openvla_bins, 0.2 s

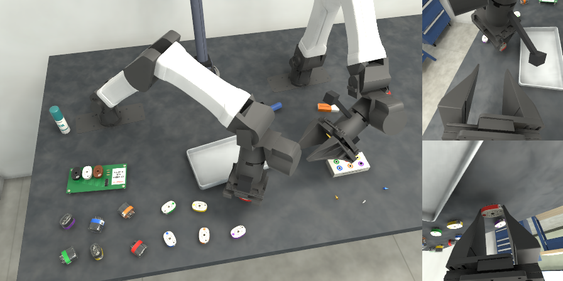R 86 133 875, -10 84 54, 95 24 -20, 35. L 214 25 821, -70 70 14, -37 -52 77, 46. Camera 820, -1 -58 -81

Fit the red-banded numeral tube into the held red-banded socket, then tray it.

121 114 118 123 133 117 85 114 133 126 131 133 138 158
